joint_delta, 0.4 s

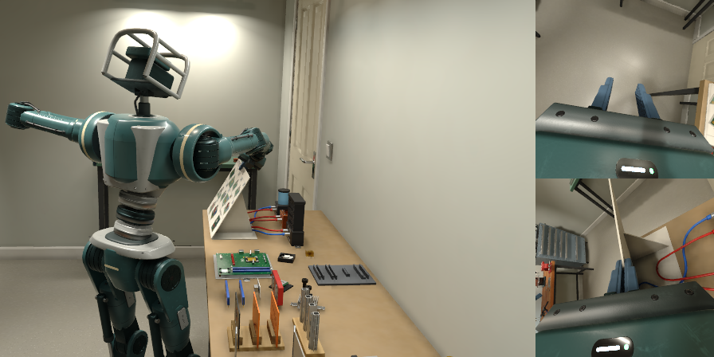R joints 92 -1 -124 30 -10 43 -28, 697 54 256, 32 72 -61, 56 -66 -50, 3. L joints 67 118 -77 135 -125 61 73, 312 530 270, 46 42 -79, 67 -74 0, 40. Torso joints 488. Base. Camera -1209 -1204 740, 84 49 -23, 52 -86 5

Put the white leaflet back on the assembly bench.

R485503514462500530475497 L500499500500500501500500 B500500500
